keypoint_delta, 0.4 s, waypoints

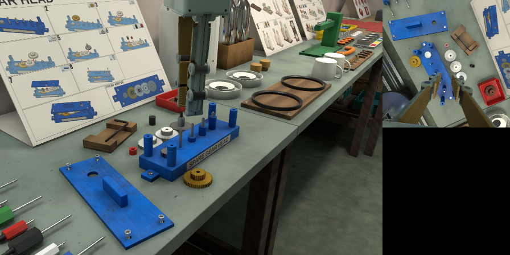R 7 236 636, -1 100 1, -35 -1 94, 36. Base. Camera 331, 2 42 91, 100 -4 0

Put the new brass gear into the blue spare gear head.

R510500422477498493524500499 B500499500
